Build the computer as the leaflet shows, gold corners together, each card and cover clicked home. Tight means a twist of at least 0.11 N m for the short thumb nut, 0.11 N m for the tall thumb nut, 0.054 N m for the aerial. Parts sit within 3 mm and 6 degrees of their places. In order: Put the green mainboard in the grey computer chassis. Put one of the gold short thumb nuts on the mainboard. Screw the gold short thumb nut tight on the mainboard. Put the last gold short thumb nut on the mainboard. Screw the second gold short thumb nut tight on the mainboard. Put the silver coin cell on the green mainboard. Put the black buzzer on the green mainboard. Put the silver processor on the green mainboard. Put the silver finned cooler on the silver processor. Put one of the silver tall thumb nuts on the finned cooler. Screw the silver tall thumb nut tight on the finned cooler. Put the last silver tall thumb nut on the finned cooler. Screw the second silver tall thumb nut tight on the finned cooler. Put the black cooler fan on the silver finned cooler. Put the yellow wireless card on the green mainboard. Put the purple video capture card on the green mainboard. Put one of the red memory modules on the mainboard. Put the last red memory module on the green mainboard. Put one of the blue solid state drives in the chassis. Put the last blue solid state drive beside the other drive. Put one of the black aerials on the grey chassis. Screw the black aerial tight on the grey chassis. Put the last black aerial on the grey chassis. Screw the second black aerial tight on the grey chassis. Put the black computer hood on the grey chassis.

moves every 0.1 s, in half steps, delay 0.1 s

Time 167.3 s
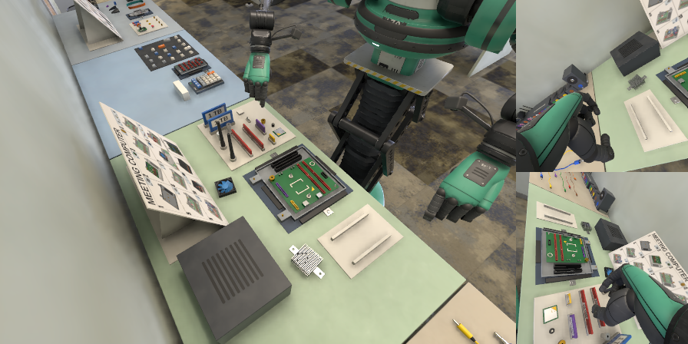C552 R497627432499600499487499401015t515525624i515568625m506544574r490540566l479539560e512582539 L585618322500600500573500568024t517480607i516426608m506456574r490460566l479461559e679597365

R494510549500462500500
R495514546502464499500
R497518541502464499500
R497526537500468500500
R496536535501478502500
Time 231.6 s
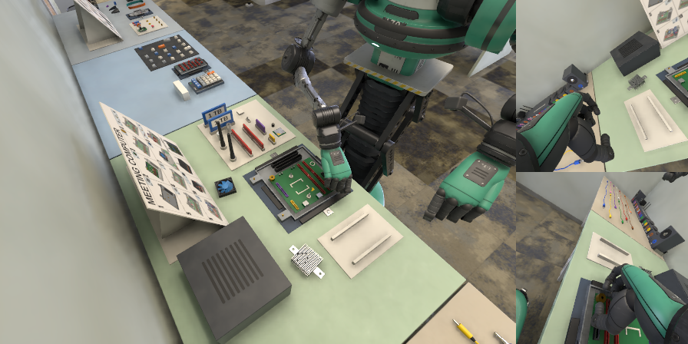C552 R552666373500600500533500406015t517526606i517568608m506543574r490540566l479539560e528623478 L585618322500600500573500568024t517480607i516426608m506456574r490460566l479461559e679598365

R498498501501466497500
R498500501501466497500
R501500502500464500500
R501498502500464500500
R500498500500464500500
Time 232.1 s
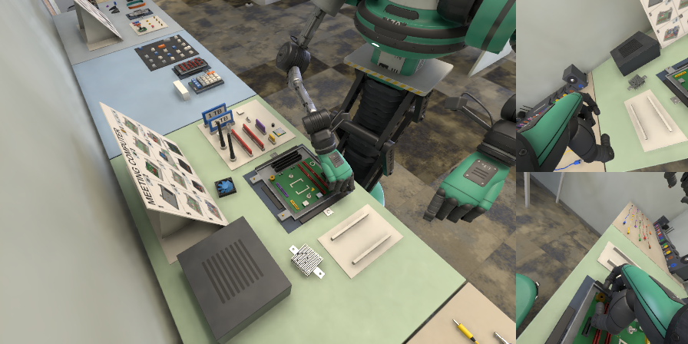C552 R552666373500600501561500421015t517526606i517568608m506543574r490540566l479539560e524619473 L585618322500600500573500568024t517480607i516426608m506456574r490460566l479461559e679598365

R500500500500464500500
R500498500500468500500
R500498500500480500500
hold
hold
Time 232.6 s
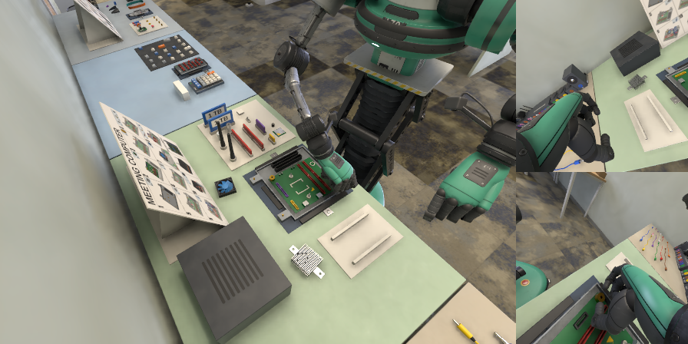C552 R552666373500600500581500441015t517526606i517568608m506543574r490540566l479539560e522615467 L585618322500600500573500568024t517480607i516426608m506456574r490460566l479461559e679598365

hold
hold
R501504502501500497500
R502508504
hold
hold
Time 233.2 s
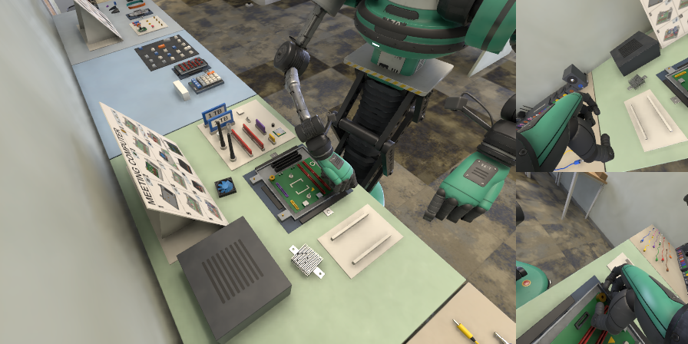C552 R552667373501600501581500441015t517526606i517568608m506543574r490540566l479539560e522616467 L585618322500600500573500568024t517480607i516426608m506456574r490460566l479461559e679598365

R500500500t500503500i500497500
Rt501505500i501495500
hold
Rt500503500i500495500
Ri500495500
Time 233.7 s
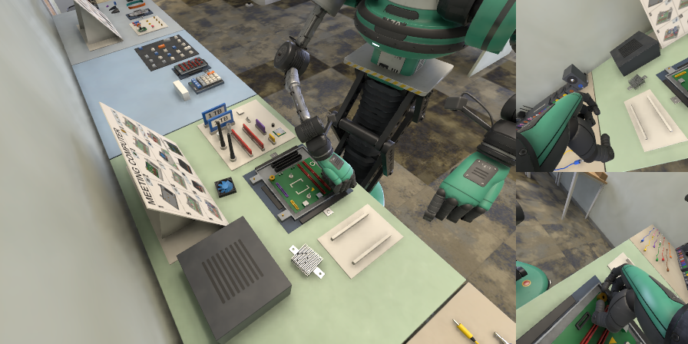C552 R552667373501600501581500441008t518530606i518563608m506543574r490540566l479539560e522616467 L585618322500600500573500568024t517480607i516426608m506456574r490460566l479461559e679598365

Rt500502500i501495500
Rt500497500i501495500
Rt500502499i500497499
Rt501510495i502490494m500500498r500501498l500500498
Rt502518491i503484489m500500497r500500497
Rt502520489i504482487m500500497r500500497l501500497
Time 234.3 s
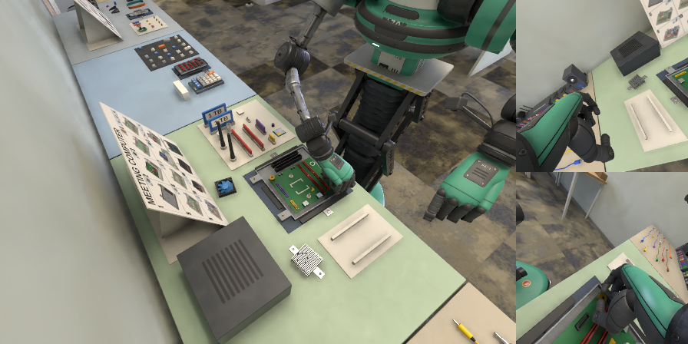C552 R552667373501600501581500441005t518531606i518559608m507543574r490540566l479539559e522616467 L585618322500600500573500568024t517480607i516426608m506456574r490460566l479461559e679598365

Rt502521489i504479486m500500497r500500497
Rm500500497r500500497l501501497
Rm500500497r500500497
Rt503521488i505479485m500500497r500500497l500500498
Rm500500497r500500497l500500498
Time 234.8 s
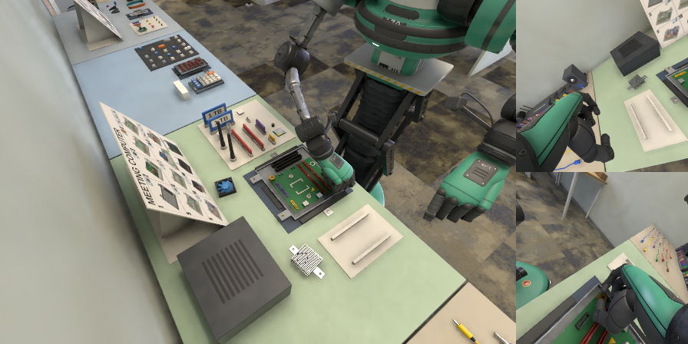C552 R552667373501600501581500442004t517532607i518559609m507544569r490540561l479540555e522616467 L585618322500600500573500568024t517480607i516426608m506456574r490460566l479461559e679598365

hold
R500502500500502500500m500500497r500501498l500501498
R500502500500514500500
R500502500500526500500
R500502500500532500500m500501499r499501499l500501499
